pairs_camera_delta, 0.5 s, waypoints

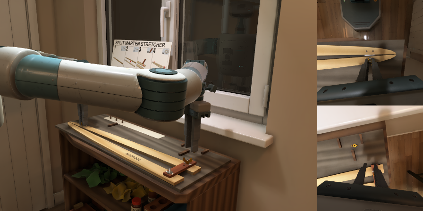R 112 139 945, -2 97 25, 45 23 -86, 27. L -354 81 1296, -2 97 26, -79 -17 59, 12. Base. Camera 453, 1 -97 -25

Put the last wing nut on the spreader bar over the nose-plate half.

R: position x=+12 y=-8 z=+34 rotation rx=+1.2 ry=-51.3 rz=-13.5 | L: position x=+0 y=+0 z=+0 rotation rx=+0.0 ry=-0.2 rz=+0.0 grip=-12 | base forward=+0 left=+0 turn_left=+0.0
